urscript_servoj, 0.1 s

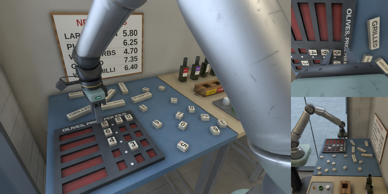R joints -30 33 -11 97 8 51 101, 539 196 59, 0 0 -100, 100 9 0, 41. Torso joints 475. Base. Camera 53 264 413, 76 -42 -50, -47 -88 2
servoj([-0.5156, 0.5763, -0.1910, 1.6991, 0.1336, 0.8829, 1.7545])
rq_move(160)
set_torso([0.475])
set_base([0.000, 0.000, 0.0000])

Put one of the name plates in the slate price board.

servoj([-0.4804, 0.6995, -0.1652, 1.4724, 0.1256, 0.9798, 1.6725])
